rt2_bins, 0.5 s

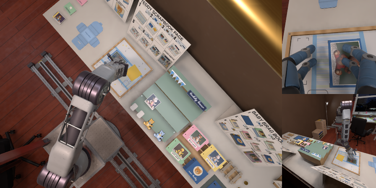R 653 376 34, -4 58 -82, 100 -2 -6, 61, tips 18 -39 147, 18 38 147, -18 39 145, -18 -39 147. Base. Camera 620 -13 1192, 3 6 -100, 75 -66 -1

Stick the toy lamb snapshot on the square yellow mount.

0 127 127 150 128 110 129 131 128 128 128 128 128 128 128 128 127 128 128 128 128 128 128
